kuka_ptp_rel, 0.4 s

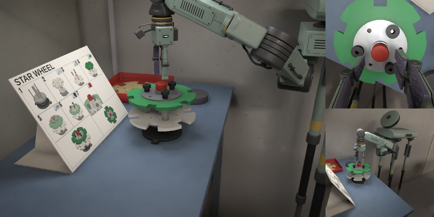R joints -78 115 69 87 -115 -110 132, 651 237 1079, 0 0 -100, 51 -86 0, 53. Torso joints 608. Base. Camera 356 1204 1380, 27 -88 -39, -96 -29 -1

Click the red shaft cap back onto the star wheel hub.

PTP_REL {A1 -7.09, A2 -2.23, A3 -11.09, A4 13.41, A5 -5.65, A6 -4.25, A7 -10.47}
GRIP(70.1)
